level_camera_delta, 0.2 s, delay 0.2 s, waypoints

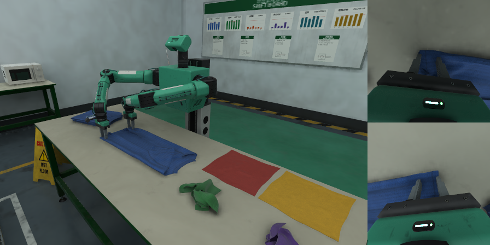R -556 642 1336, 0 100 1, -75 -1 66, 39. L -406 641 1506, 0 100 1, 75 0 -66, 40. Base. Camera 1459, 0 37 93, 100 0 0

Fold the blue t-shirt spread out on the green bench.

R502502498500500500490 L502502496500500499490 B500500500
